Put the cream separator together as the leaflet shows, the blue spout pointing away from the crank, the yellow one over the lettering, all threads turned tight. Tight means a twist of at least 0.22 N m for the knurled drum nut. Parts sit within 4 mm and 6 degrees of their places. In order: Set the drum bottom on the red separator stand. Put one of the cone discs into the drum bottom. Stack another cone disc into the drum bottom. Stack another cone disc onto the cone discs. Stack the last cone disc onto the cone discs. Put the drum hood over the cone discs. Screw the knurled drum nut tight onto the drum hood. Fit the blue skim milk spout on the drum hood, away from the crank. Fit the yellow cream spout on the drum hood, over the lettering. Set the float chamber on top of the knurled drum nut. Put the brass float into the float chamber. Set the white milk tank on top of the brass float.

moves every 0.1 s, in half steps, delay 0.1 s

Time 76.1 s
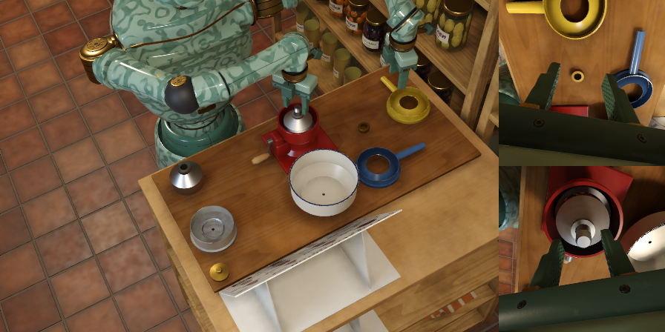C554 R500837544500600500586500448046e434789514 L573838564500600500524500403052e560796634

R401470462
R387494458
R383514456
R383526456
R385532456500500502510e397530445
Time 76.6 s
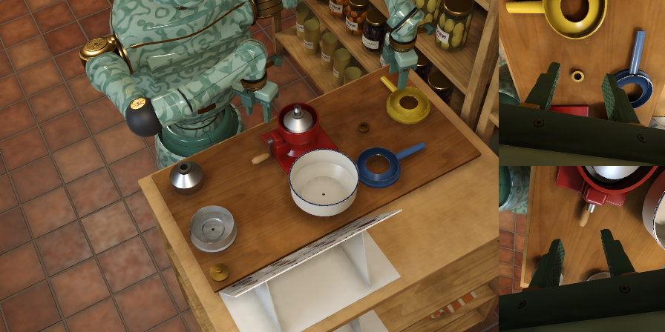C554 R474836534501600500586499448046e415788498 L573838564500600500524500403052e560796634

R385536458e392534453
R385538458e383528462
R385538458e378526473
R385540458e374526485
R387542458e371526498
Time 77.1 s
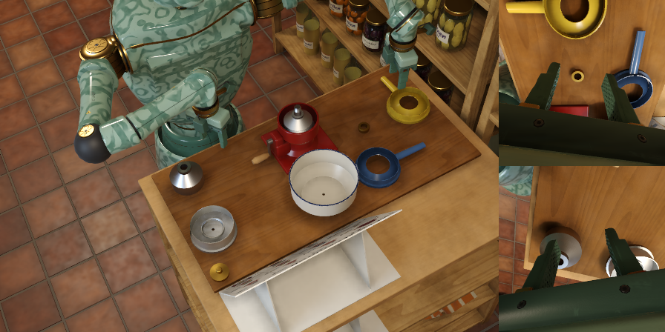C554 R444845522501600499586499448056e384796487 L573838564500600500524500403052e560796634

R402540464
R427536474
R456524485
R481510496
R496502500500500502500
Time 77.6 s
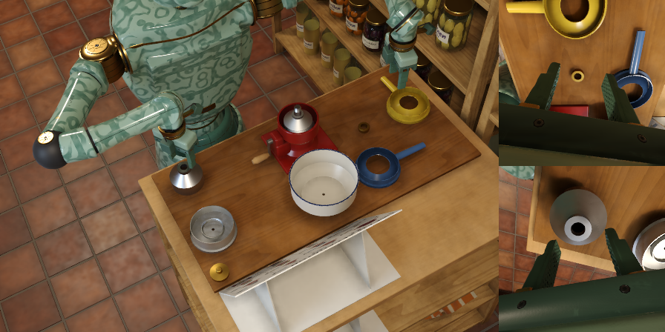C554 R424854515501600500586499448056e357801488 L573838564500600500524500403052e560796634

hold
hold
R496520504
R497542508
R497546506
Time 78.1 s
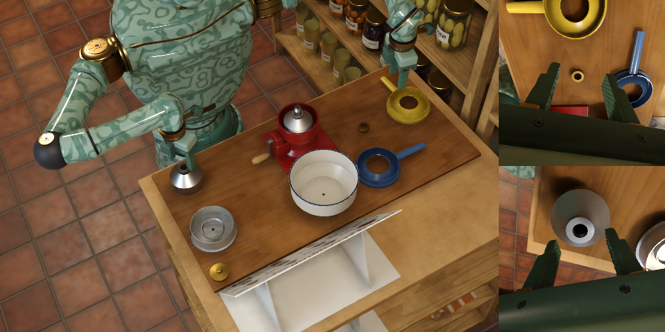C554 R424857516500600500586500449056e357802488 L573838564500600500524500403052e560796634

R498536502
R498520502
hold
hold
R500498500500500502460
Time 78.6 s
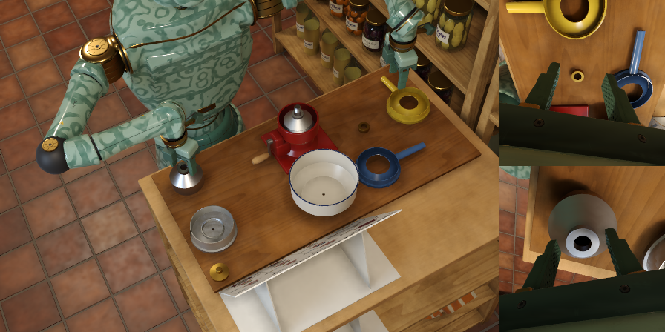C554 R424864516500600500586500449056e357807488 L573838564500600500524500403052e560796634

R500500500500500502460
R500500500500500500460
R500500500500500500490
R500500500500500500490
R500500500500500500490
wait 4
R498488502
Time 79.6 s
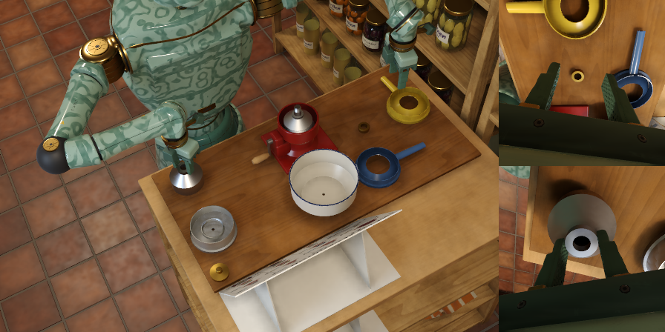C554 R424864516499600500586501449037e357807488 L573838564500600500524500403052e560796634

R500474502
R511450505
R523428510
R546414519500500498500
R571410527
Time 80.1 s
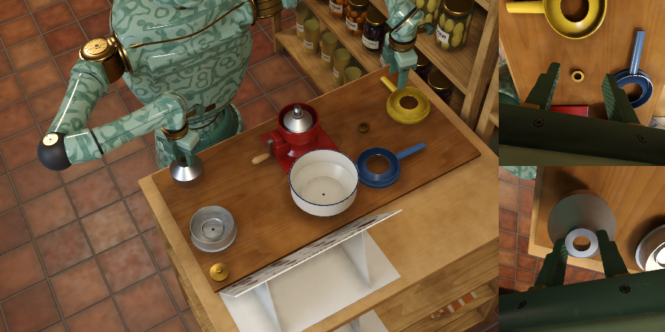C554 R426854517499600500586501449037e360801488 L573838564500600500524500403052e560796634

R588418533
R597426538
R599436540
R603442539
R605446539
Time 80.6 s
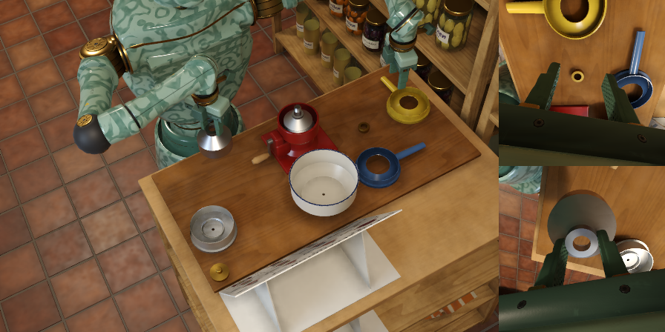C554 R450833526499600500586501448037e388787489 L573838564500600500524500403052e560796634

R607448541e602466547 L498502500
R609452541e599470556 L483518494
R609456541 L464536488
R611462540 L448560481
R611468540500498496500 L435576477
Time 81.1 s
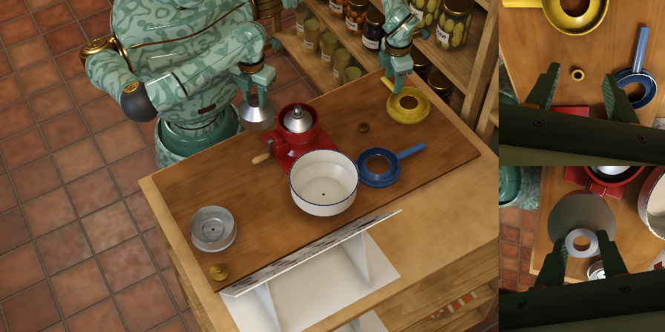C554 R479819537498600500586501448037e416777503 L569842562500600500524500403052e560797633

R598490536 L431586475
R579518526 L437586477
R548546513 L454572483
R518566502 L473554489
R504566498 L485528496e501498492
